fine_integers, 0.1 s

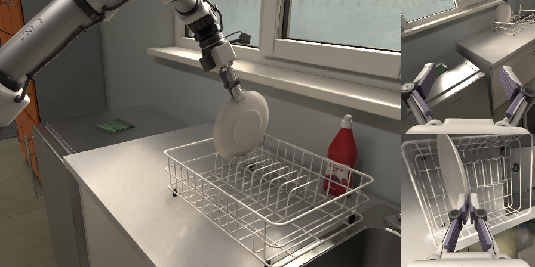R 526 -628 1180, 1 -47 -88, -67 -66 34, 3. L 518 368 1212, 38 -92 -7, -90 -35 -25, 96. Camera -359 -812 1417, 89 28 -36, 31 -95 0
52609,-62787,117983,25032,-9615,2540,350,51839,36778,121184,14591,-12743,16155,9600

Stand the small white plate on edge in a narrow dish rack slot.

52923,-62337,115694,25031,-9616,2564,0,51818,36796,121183,14580,-12745,16168,9600
